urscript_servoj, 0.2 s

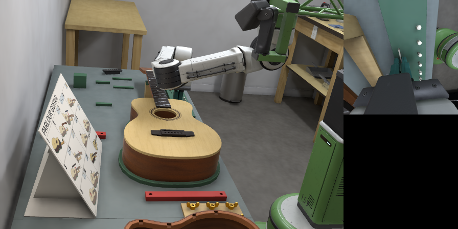R joints -5 73 98 110 -72 -89 -15, 571 -312 892, 0 0 -100, -100 1 0, 9. Torso joints 446. Base. Camera 969 1390 1624, -20 -89 -41, -98 16 12
servoj([-0.0952, 1.2814, 1.7063, 1.9162, -1.2480, -1.5460, -0.2656])
rq_move(230)
set_torso([0.446])
set_base([0.000, 0.000, 0.0000])

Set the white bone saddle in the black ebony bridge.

rq_move(254)
set_base([0.000, 0.000, 0.0002])
